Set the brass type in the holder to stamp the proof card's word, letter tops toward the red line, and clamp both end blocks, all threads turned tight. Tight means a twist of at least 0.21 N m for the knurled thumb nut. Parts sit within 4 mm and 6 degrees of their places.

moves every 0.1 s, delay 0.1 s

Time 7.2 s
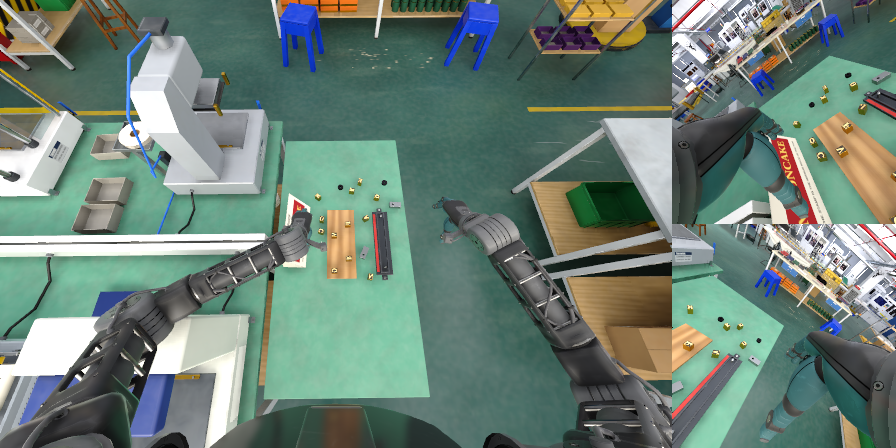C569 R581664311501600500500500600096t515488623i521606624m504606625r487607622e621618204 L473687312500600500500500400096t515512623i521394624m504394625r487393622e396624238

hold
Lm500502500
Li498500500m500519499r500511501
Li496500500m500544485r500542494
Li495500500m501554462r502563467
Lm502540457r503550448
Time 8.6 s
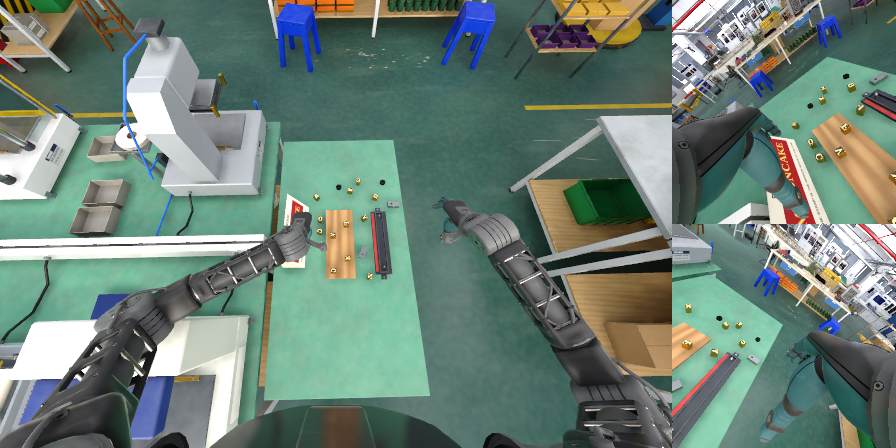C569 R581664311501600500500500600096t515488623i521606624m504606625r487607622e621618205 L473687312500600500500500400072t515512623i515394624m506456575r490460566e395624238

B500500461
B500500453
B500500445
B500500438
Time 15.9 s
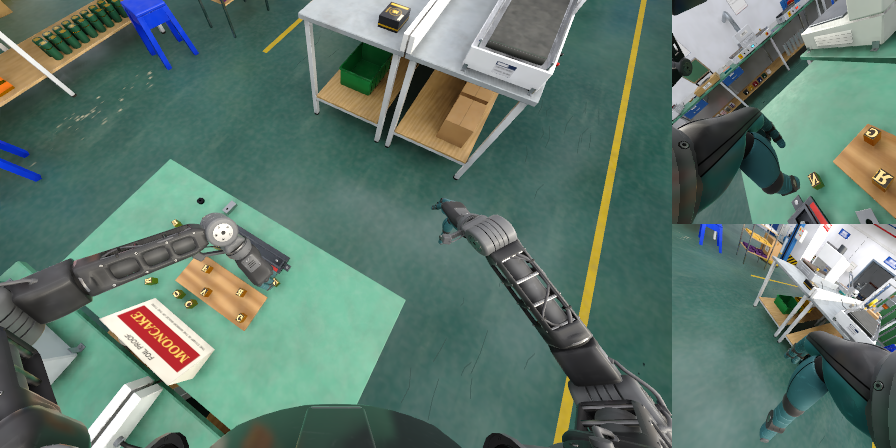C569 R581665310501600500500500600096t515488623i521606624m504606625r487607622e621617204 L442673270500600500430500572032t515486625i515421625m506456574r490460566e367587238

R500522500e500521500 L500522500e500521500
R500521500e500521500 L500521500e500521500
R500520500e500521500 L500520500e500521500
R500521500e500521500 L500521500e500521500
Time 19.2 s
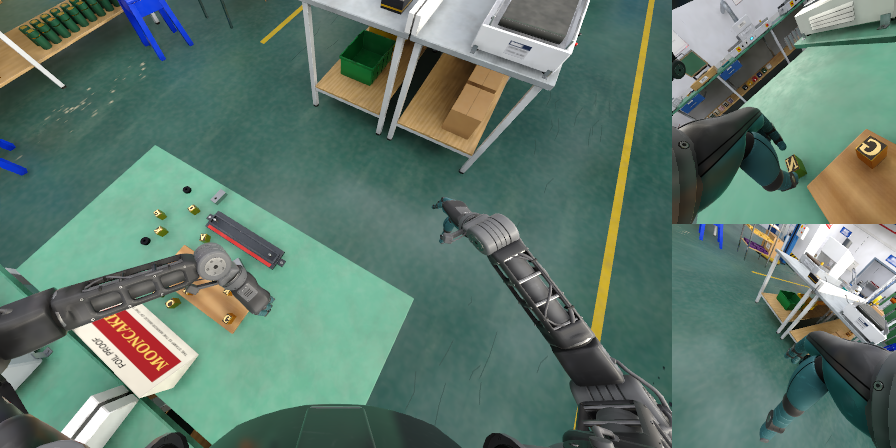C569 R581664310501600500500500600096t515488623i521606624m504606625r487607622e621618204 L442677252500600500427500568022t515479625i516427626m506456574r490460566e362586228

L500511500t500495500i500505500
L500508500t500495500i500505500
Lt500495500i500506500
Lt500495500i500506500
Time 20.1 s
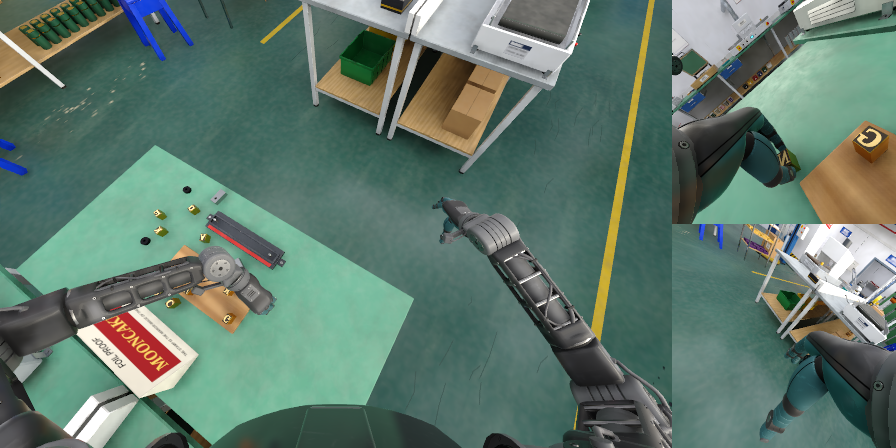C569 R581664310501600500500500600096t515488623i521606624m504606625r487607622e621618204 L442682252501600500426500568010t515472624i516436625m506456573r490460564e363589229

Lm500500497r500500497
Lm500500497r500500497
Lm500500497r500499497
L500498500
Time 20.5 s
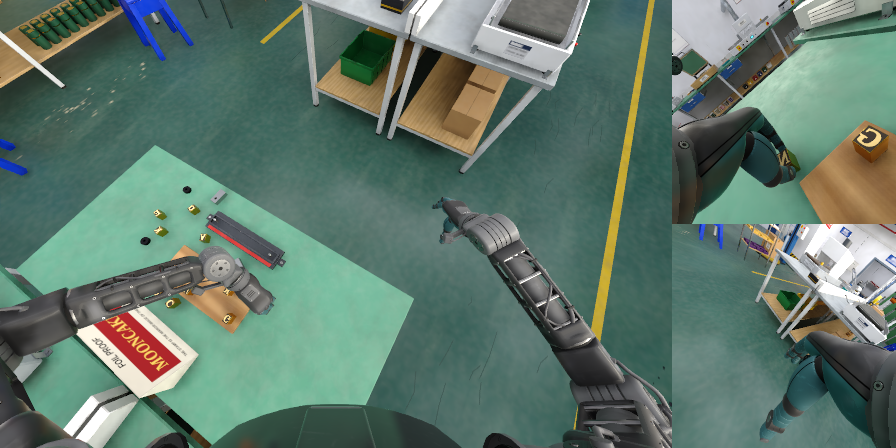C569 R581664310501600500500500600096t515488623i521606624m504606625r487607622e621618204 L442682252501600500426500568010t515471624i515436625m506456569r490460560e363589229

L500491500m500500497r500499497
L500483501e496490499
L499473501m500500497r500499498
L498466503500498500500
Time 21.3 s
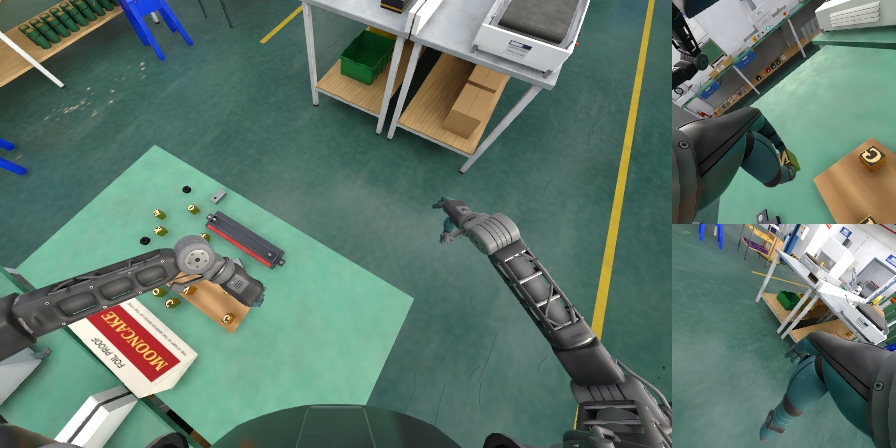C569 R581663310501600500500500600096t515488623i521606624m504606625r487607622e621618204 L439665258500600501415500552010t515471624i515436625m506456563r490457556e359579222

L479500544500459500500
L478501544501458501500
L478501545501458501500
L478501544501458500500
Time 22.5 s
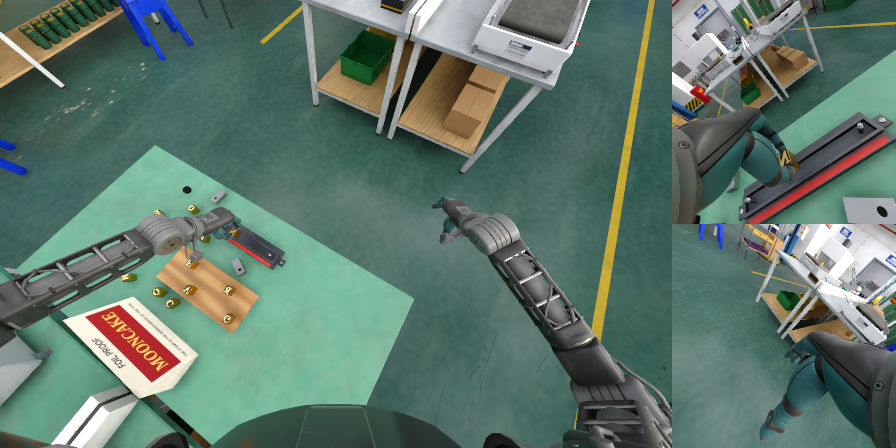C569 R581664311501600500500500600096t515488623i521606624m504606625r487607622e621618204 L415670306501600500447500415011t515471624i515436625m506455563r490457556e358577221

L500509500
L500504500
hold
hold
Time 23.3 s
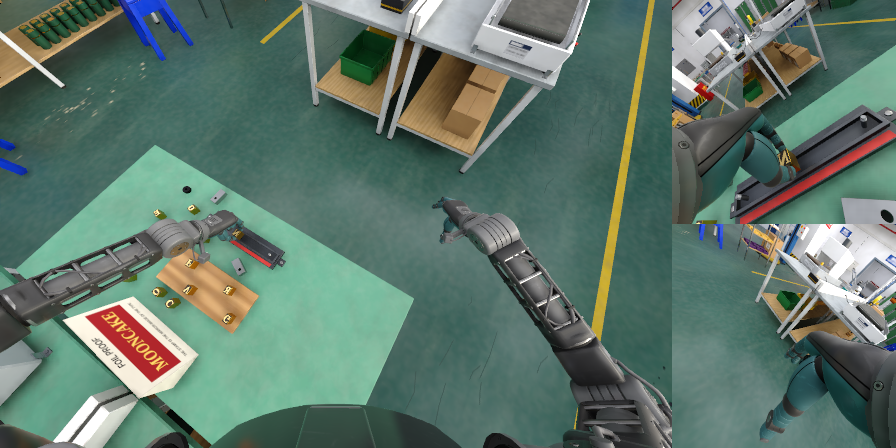C569 R581664311501600500500500600096t515488623i521606624m504606625r487607622e621618204 L415674306500600501448501414011t515471624i515436625m506455563r490457556e359579222

L500503500501500500500
L500505500
L500505500
L500505500
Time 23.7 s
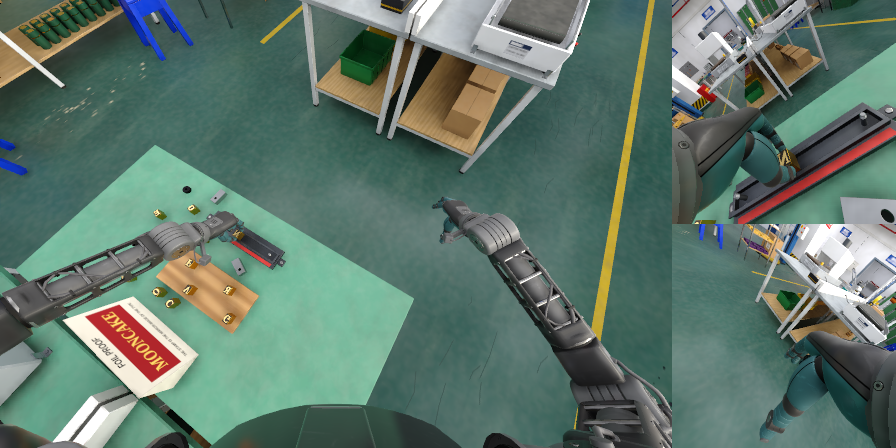C569 R581664310501600500500500600096t515488623i521606624m504606625r487607622e621618204 L415676306500600502449502414011t515471624i515436625m506455563r490457556e359580222

L499504500
L499504500
L500504500
L500503500
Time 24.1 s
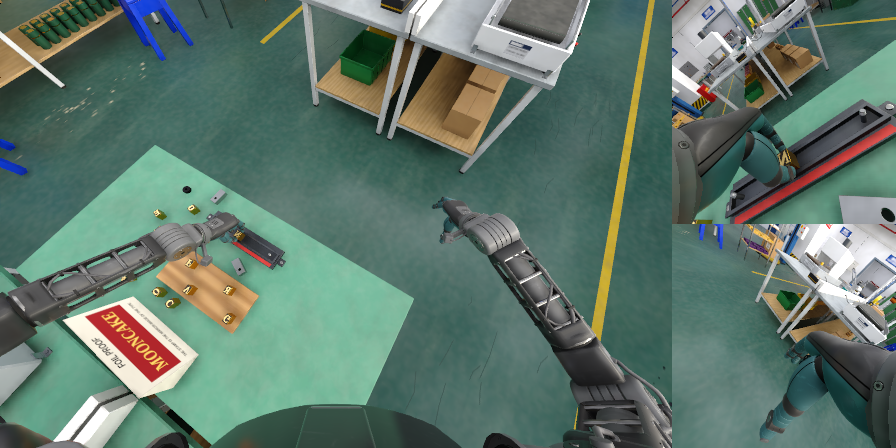C569 R581664310501600500500500600096t515488623i521606624m504606625r487607622e621618204 L414678306500600503449502414011t515471624i515436625m506455563r490457556e359581222

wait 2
Lt501489497i502511497
L500500500t500498500i500502500
L500499500t500502500i500498500
L500497500t500504500i500496500
L500490500t500507500i500493500m500500502r500501501
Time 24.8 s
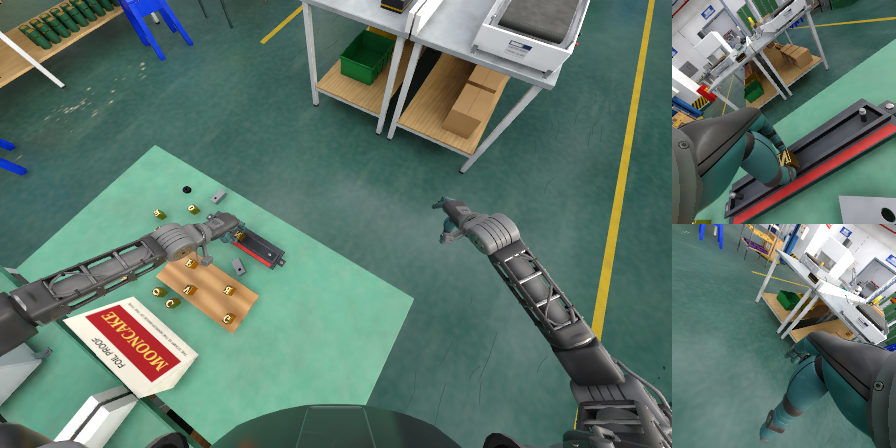C569 R581664310501600500500500600096t515488623i521606624m504606625r487607622e621618204 L414678306500600502449502414014t515473625i515434626m506455563r490457556e359581223

L498483499499501501500t500510500i500490500m500501505r500501505
L490479493498507501500t500507500m500502507r500503507
L483479486498514501500i500496500m500501507r500502507
L479487482499518500500m500500506
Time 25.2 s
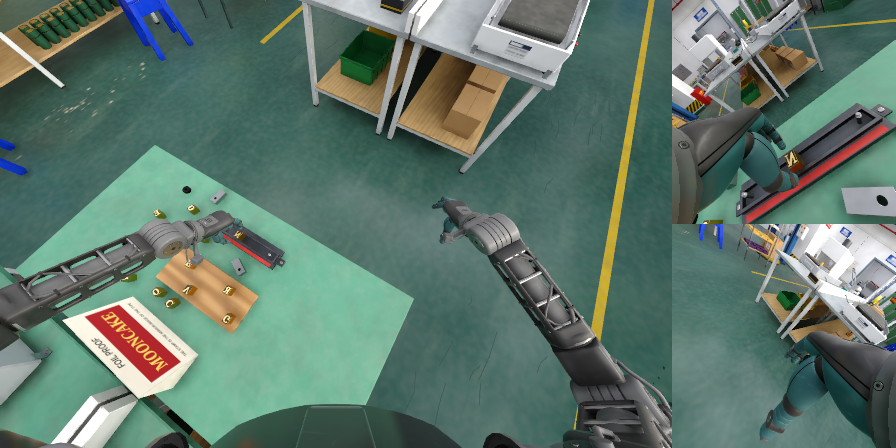C569 R581664311501600500500500600096t515488623i521606624m504606625r487607622e621618204 L412671304499600501443500418027t515482625i515424626m506457569r490459562e358578220

L479495482500519500500r500500503
L479499483500519500500
L478500483499519499500
L472500478499523499500
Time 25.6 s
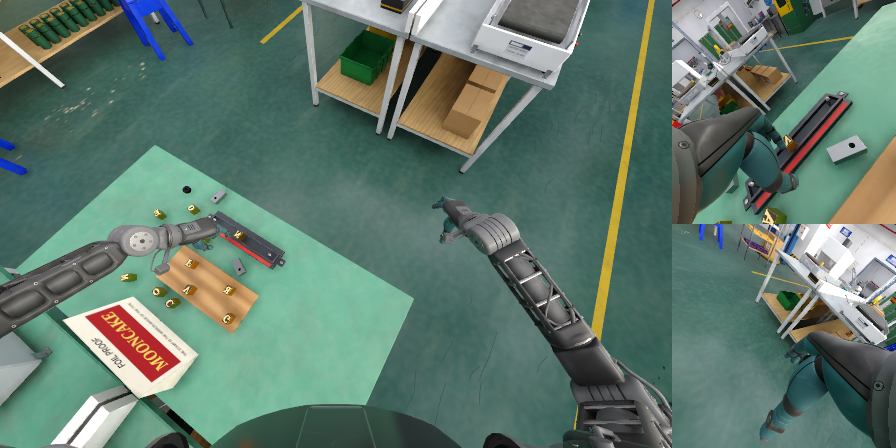C569 R581664310501600500500500600096t515488623i521606624m504606625r487607622e621618204 L403669297499600501423500436028t515483625i515423626m506456574r490460566e356573213

L466500473500528499500
L462499470500533499500
L458499467499537500500
L453500463499540500500
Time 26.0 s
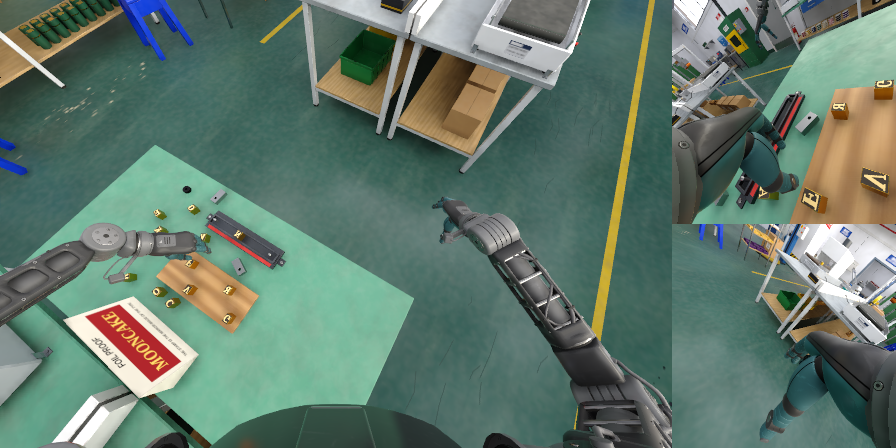C569 R581664310501600500500500600096t515488623i521606624m504606625r487607622e621618204 L388668285500600501403500474028t515483625i515423626m506456574r490460566e355570209

L451500461499541500500
L452500462499540500500
L455501465499537500500
L461502469499533501500
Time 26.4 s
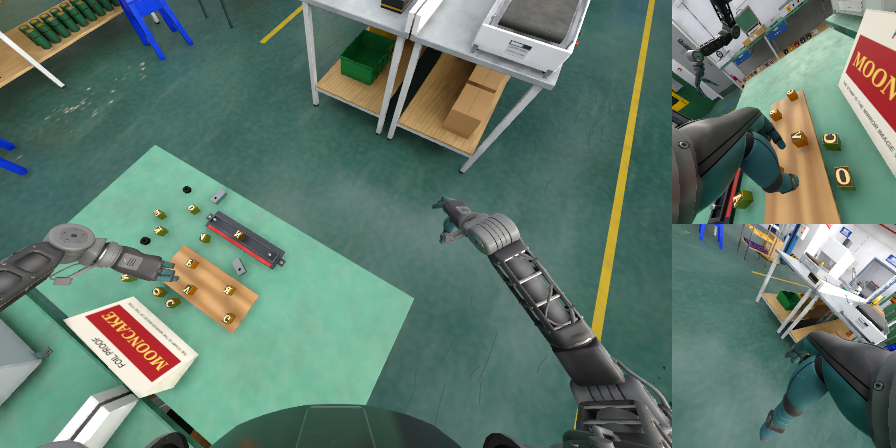C569 R581664310501600500500500600096t515488623i521606624m504606625r487607622e621618204 L368668269500600502405500532028t515483625i515423626m506456574r490460566e355570208

L469506475499527501500
L478510483499519501500
L488512492499510501500
L496511497
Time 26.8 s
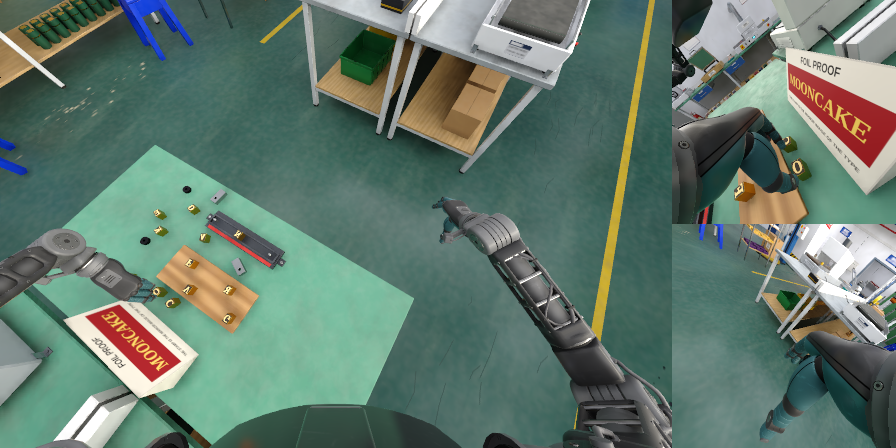C569 R581664310501600500500500600096t515488623i521606624m504606625r487607622e621618204 L356671260500600501421500562028t515483625i515423626m506456574r490460566e355570209

L500508499
hold
hold
hold
L501505502t500494500i500506500
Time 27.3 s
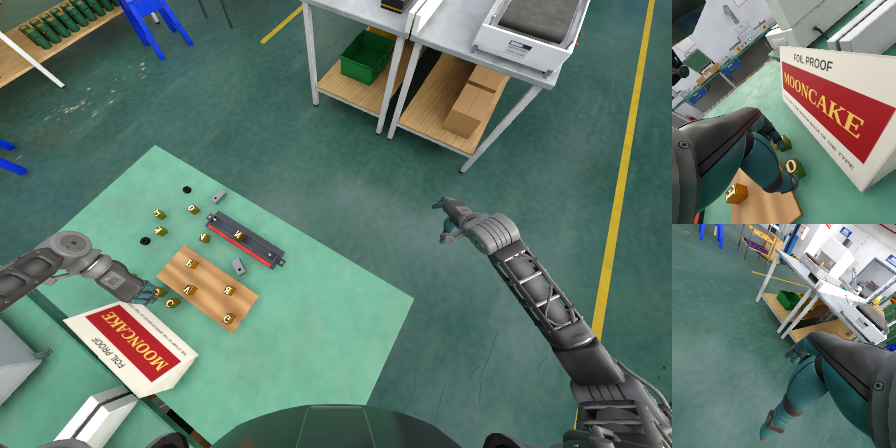C569 R581664310501600500500500600096t515488623i521606624m504606625r487607622e621618204 L356674259500600501422499563028t515483625i515423626m506456574r490460566e355572210

L502510503499500500500
L502514502t500495500i500507500
L501515501t500496500i500507500
L500514500t500496500i500507500
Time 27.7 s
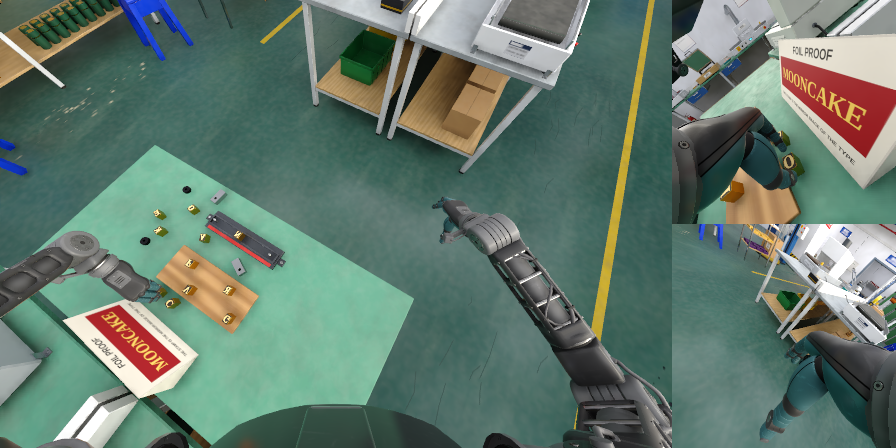C569 R581664311501600500500500600096t515488623i521606624m504606625r487607622e621618204 L356678260500600500422500563019t515477625i515430626m506456574r490460566e356574213

L500510500t500495500i500507500
Lt500495500i500502500
Lt500499499i500503499
Lt500493498i501510497r500500499
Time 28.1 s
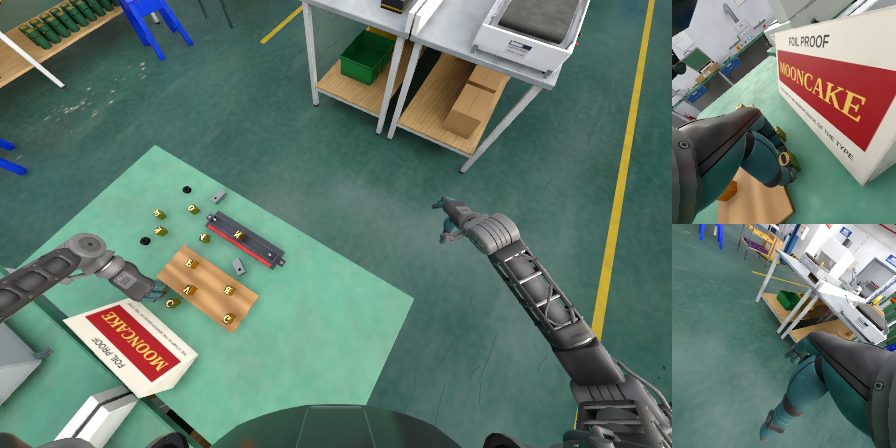C569 R581664311501600500500500600096t515488623i521606624m504606625r487607622e621618204 L356682260500600500422500563013t515473625i515435626m507456574r490460566e356577214

Lt501487496i502516495m500500497r500500497
Lt502482495i503519494
Lm500500497r500500497
Li503517494m500500497r500500497
Lm500500497
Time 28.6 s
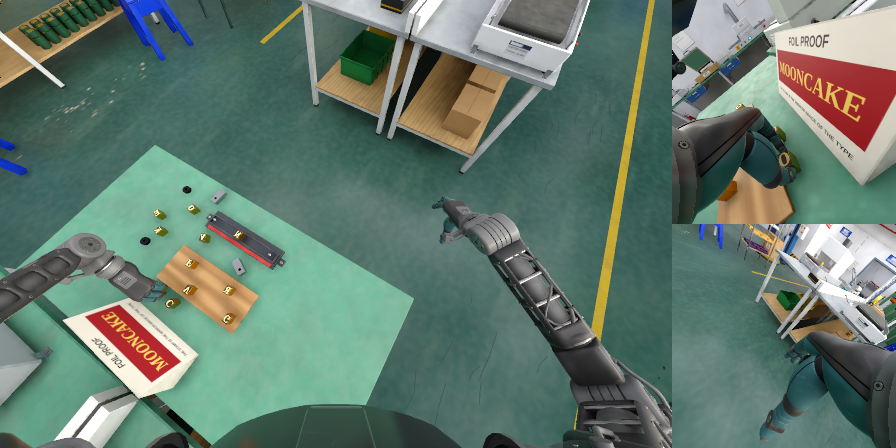C569 R581664310501600500500500600096t515488623i521606624m504606625r487607622e621618204 L356682260500600500422500563011t515473624i515438625m507456571r490460563e356576214

L500499500m500500497r500500497
L500492500
L500482501m500500497r500499497
L500472501
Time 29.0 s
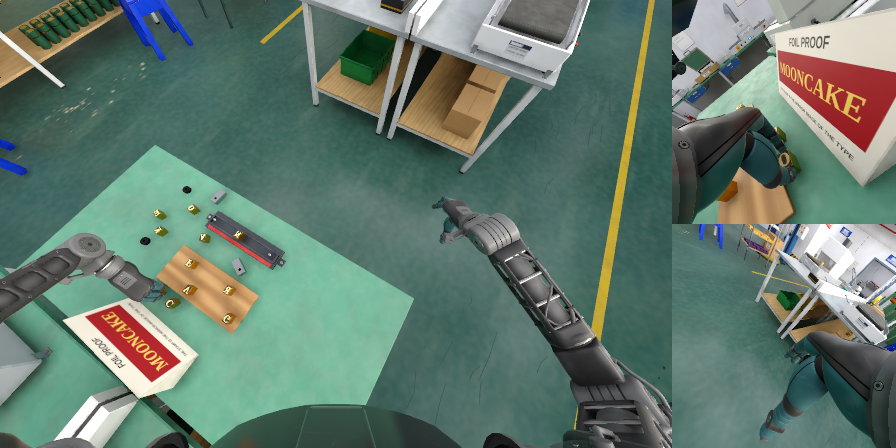C569 R581664310501600500500500600096t515488623i521606624m504606625r487607622e621618204 L356681260500600500422500563011t515473624i516438625m507456567r490460559e356576214

L502466503500497500500t502482495m500500497r500499498
L512467512500488500500
L525473524500477501500
L536485534500467501500m500499498r500499499
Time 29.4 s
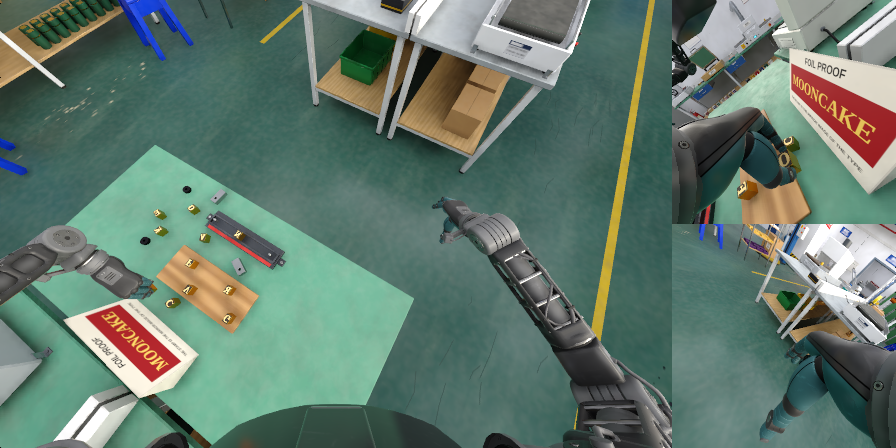C569 R581664310501600500500500600096t515488623i521606624m504606625r487607622e621618204 L358668262500600500418500557011t515473624i516438625m507456564r490458557e355570209

L542495539500462500500
L544500542501459500500
L545501542501459500500
L545501542501459500500
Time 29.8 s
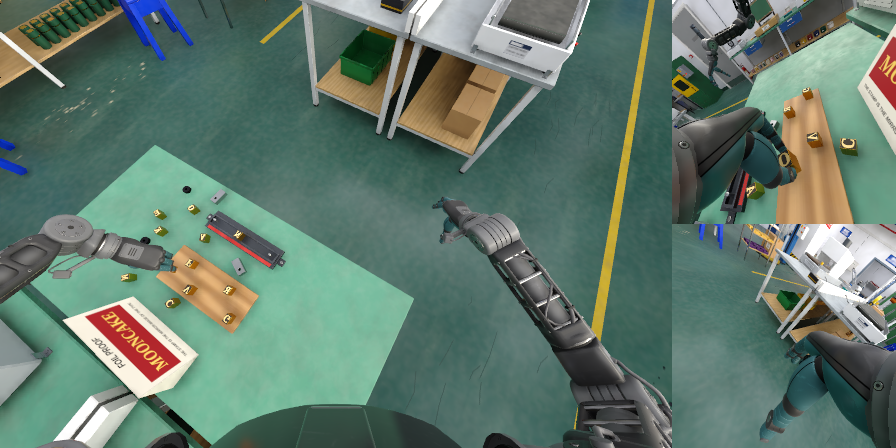C569 R581664310501600500500500600096t515488623i521606624m504606625r487607622e621618204 L375664278499600499400499507012t515473624i516438625m507455562r490457556e355569209

L544501541501459500500
L539500537501464500500
L533500531501469500500
L529501529502472501500e501503512
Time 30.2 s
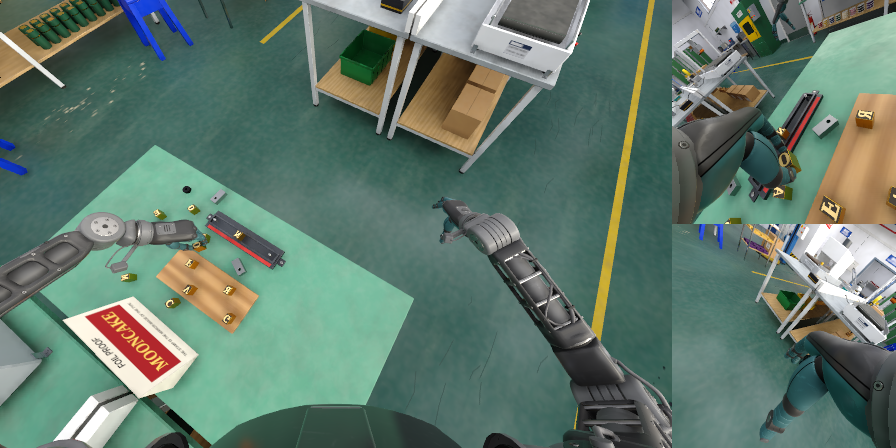C569 R581664310501600500500500600096t515488623i521606624m504606625r487607622e621618204 L393664295500600498413499451012t515473624i516438625m507455562r490457556e355571211

L527503526502475501500
L524503524502478501500
L521508519501480500500
L516515514501485499500
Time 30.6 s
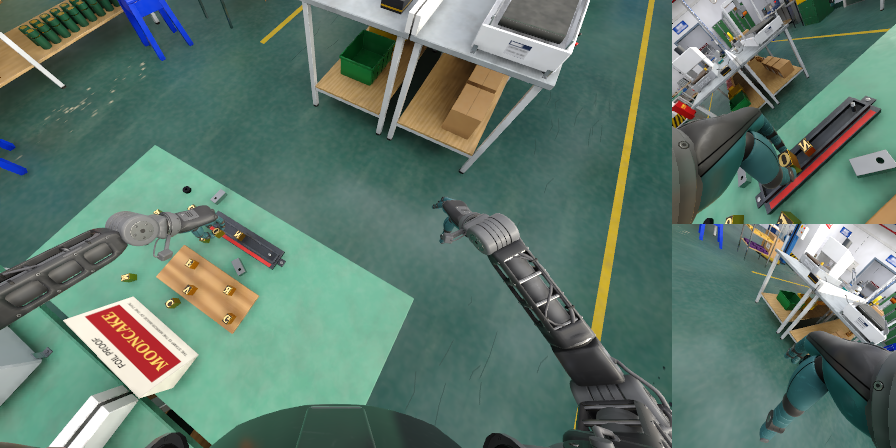C569 R581664311501600500500500600096t515488623i521606624m504606625r487607622e621618204 L404665306499600499436499423012t515473624i516438625m507455562r490457556e356574217

L510520508501491499500
L504519504
L500513501
L500507500
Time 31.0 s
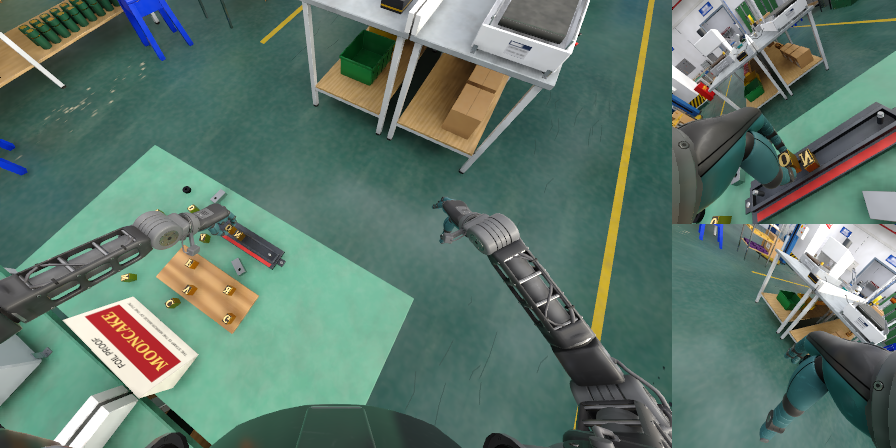C569 R581664310501600500500500600096t515488623i521606624m504606625r487607622e621618204 L409672310500600500448500414012t515473624i516438625m507455562r490457556e358578223

hold
hold
L499500500
L500501499500499500500
L501502498500498500500
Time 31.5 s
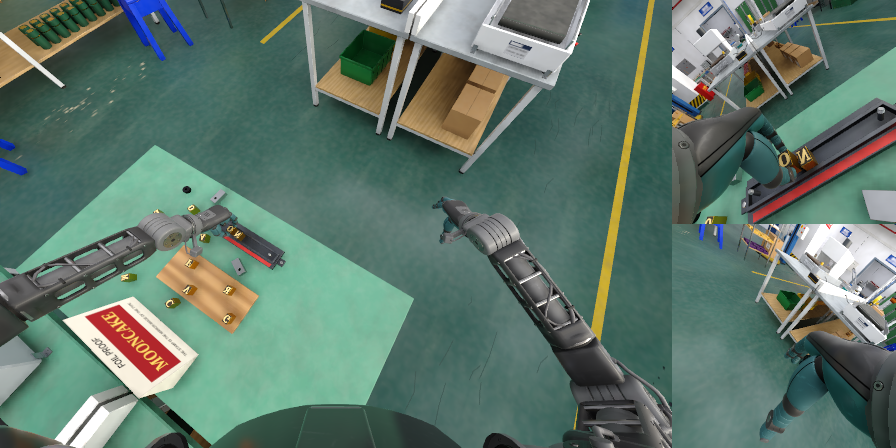C569 R581664310501600500500500600096t515488623i521606624m504606625r487607622e621618204 L409674310500600501448501414012t515473624i516438625m507455562r490457556e359579223

L501503498501498500500
L501504499
L501504499
L501504500
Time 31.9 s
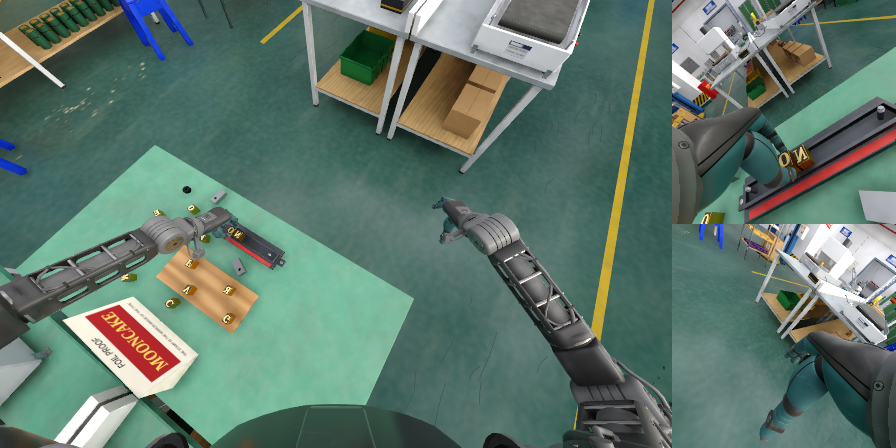C569 R581664310501600500500500600096t515488623i521606624m504606625r487607622e621618204 L410675310500600501450501413012t515473624i516438625m507455562r490457556e359579223

L500505500
L500505499
L500505499
L500505499
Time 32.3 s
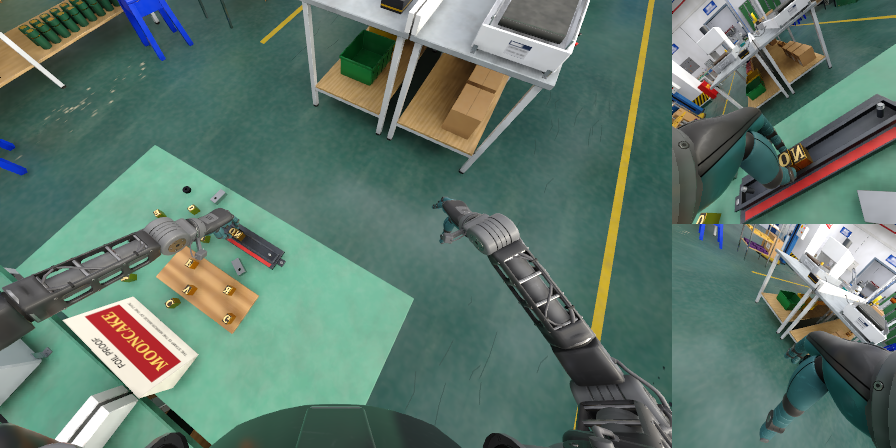C569 R581664310501600500500500600096t515488623i521606624m504606625r487607622e621618204 L410677310500600501450501413012t515473624i516438625m507455562r490457556e359580223

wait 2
Li502515495
Lt501492498i501508498
Lt500501500i501500500
L500500500t500503500i500498500
L500498500t500504500i500496500
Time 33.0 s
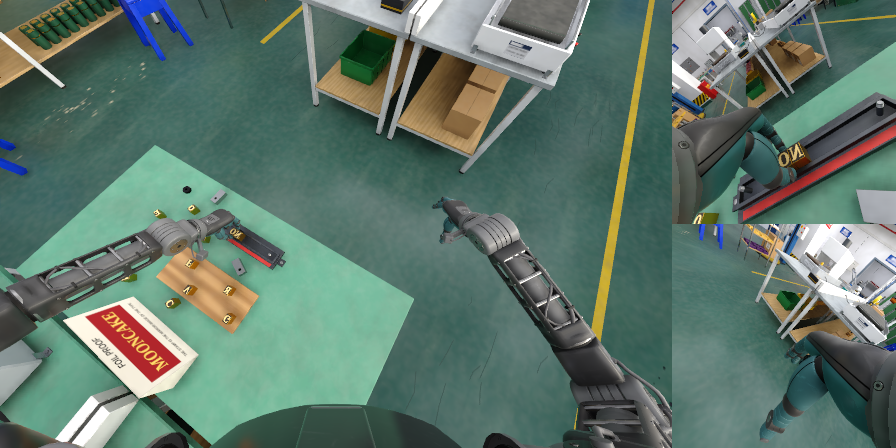C569 R581664311501600500500500600096t515488623i521606624m504606625r487607622e621618204 L410678310500600501450501413014t515474624i516436626m507455562r490457556e359581224

L500491500t500511500i499487500m500501503r500501503
L500483500501500501500t500508500m500502507r500501505
L498475501507500504500t500504500i500492500m500501509r500501505
L494471502514501507500i500498500r500501506
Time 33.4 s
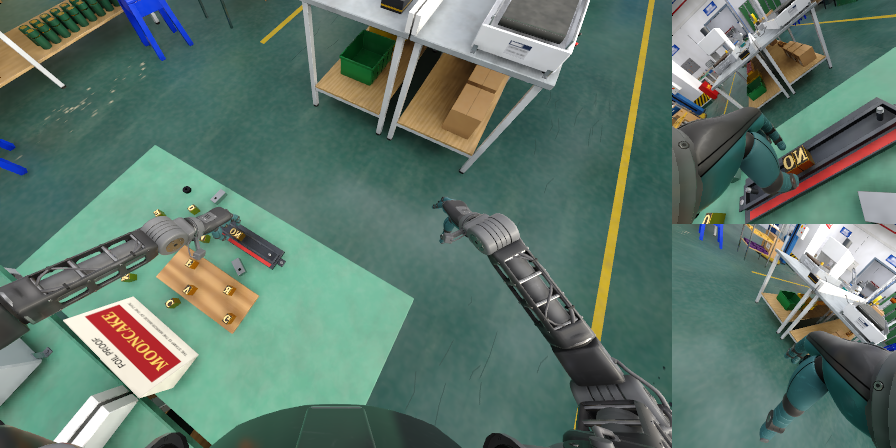C569 R581664311501600500500500600096t515488623i521606624m504606625r487607622e621618204 L410673310499600503450502413028t515483624i515424626m507457567r490458560e359579222

L485477505518503508500m499500505r500501505
L478486510519505507500r500501504
L476494512516506504500
L476498511513506501500
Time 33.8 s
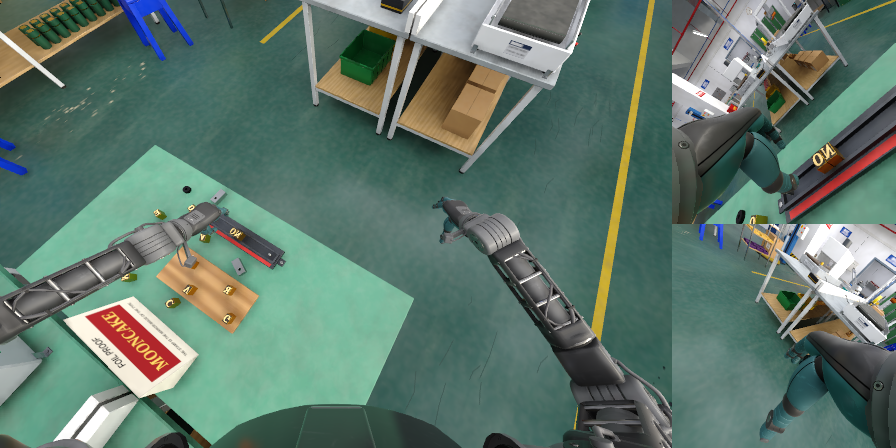C569 R581664310501600500500500600096t515488623i521606624m504606625r487607622e621618204 L403665313490595528445518418028t515483624i515423626m506457574r490460565e356575215

L475500511510505499500
L472501512507506497500
L468501516503508494500
L466500518499509491500
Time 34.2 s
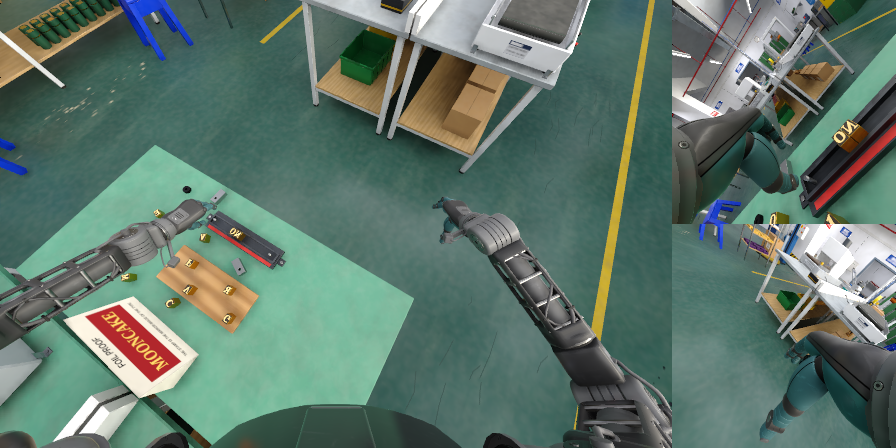C569 R581664310501600500500500600096t515488623i521606624m504606625r487607622e621618204 L392665319496591541439530427028t515483624i515423626m506457574r490460566e356576212

L466498520495509490500
L466500519490508492500
L467501519486508494500e511516532
L468503519485507498500
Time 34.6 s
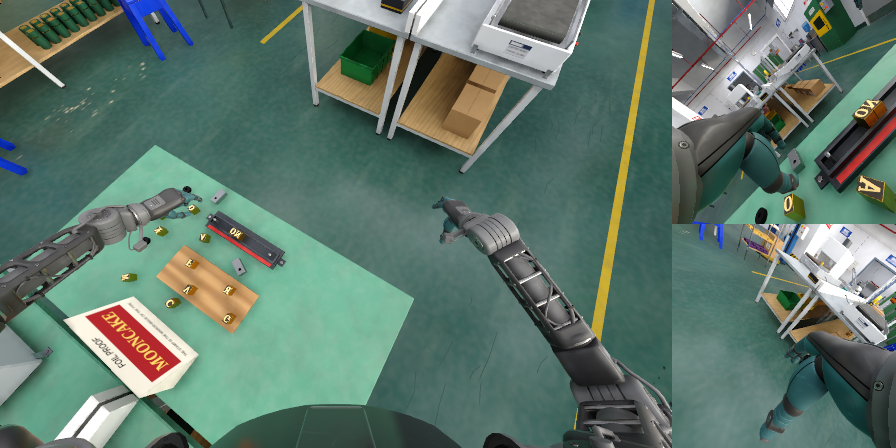C569 R581664310501600500500500600096t515488623i521606624m504606625r487607622e621618204 L377664327512594531434531432028t515483624i515423626m506457574r490460566e358580220

L470506517485506502500
L478512514486505506500
L487518509487503509500
L495517505490501510500
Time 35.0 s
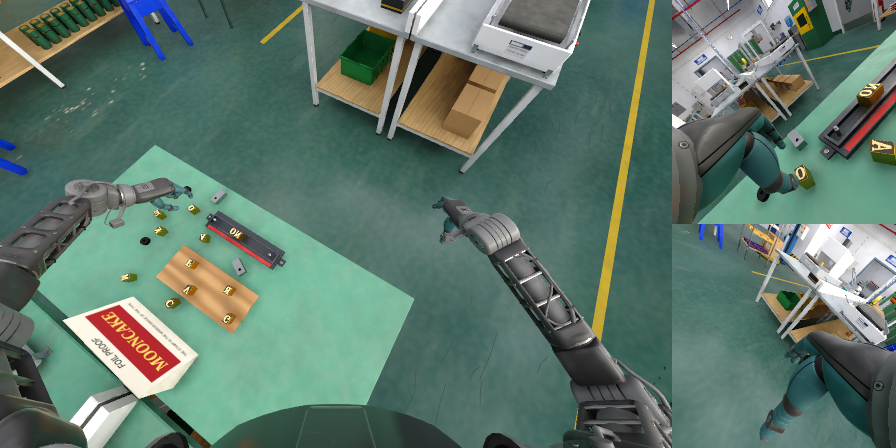C569 R581663311501600500500500600096t515488623i521606624m504606625r487607622e621618204 L367668332510599509427514433028t515483624i515423626m506457574r490460566e366586236

L498511502493500509500
L499506500496500506500
L500503500
hold
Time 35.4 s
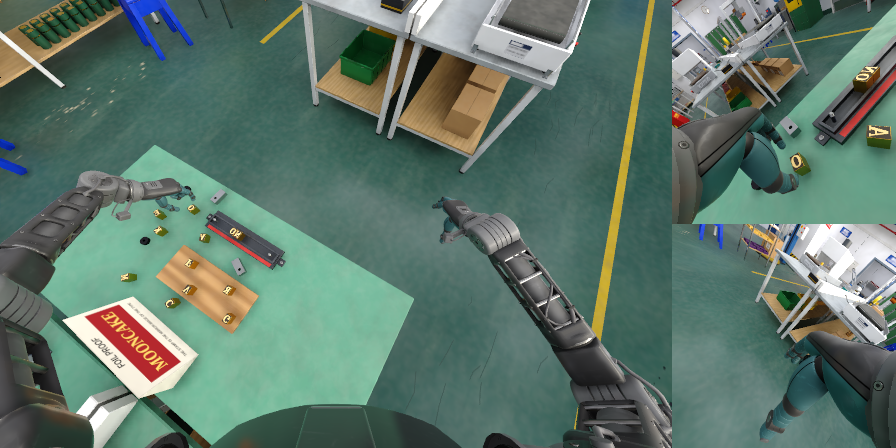C569 R581663311501600500500500600096t515488623i521606624m504606625r487607622e621618204 L365672333500600500426500433028t515483624i515423626m506457574r490460566e369586242

hold
hold
L500501500t500499500i500502500
L502505500t500495500i500506500
L505510500500501500500i500506500
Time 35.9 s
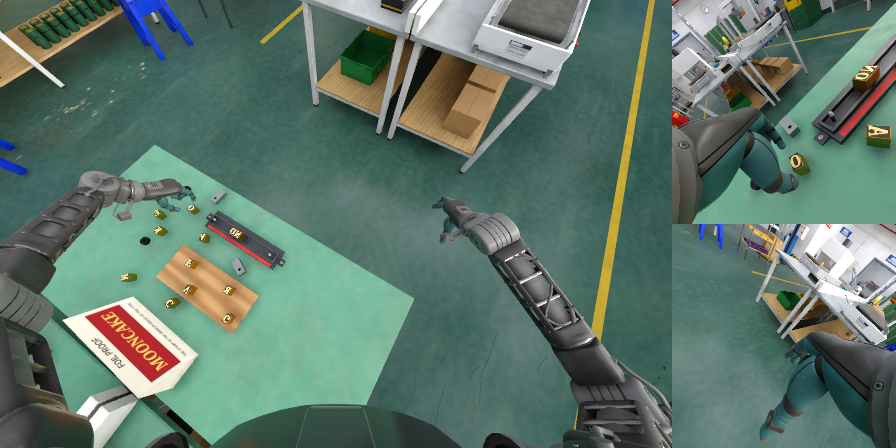C569 R581663310501600500500500600096t515488623i521606624m504606625r487607622e621618204 L365673333500600500426500433027t515483624i515423626m506457574r490460566e369587242

L505514499t500495500i500507500
L504516499499501499500t500496500i500507500
L501514500t500496500i500507500
L501510500t500496500i500507500
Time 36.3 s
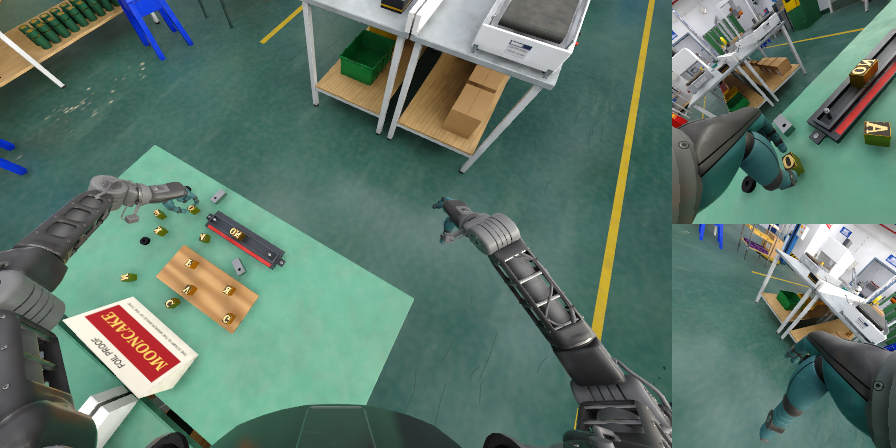C569 R581663310501600500500500600096t515488623i521606624m504606625r487607622e621618204 L367678332500600499425500434018t515477624i515431626m506457574r490460566e372590244

L500505500t500496500i500507500
Lt500499500i500503499
Lt500494498i501508497
Lt501487497i502514495m500500497r500500497
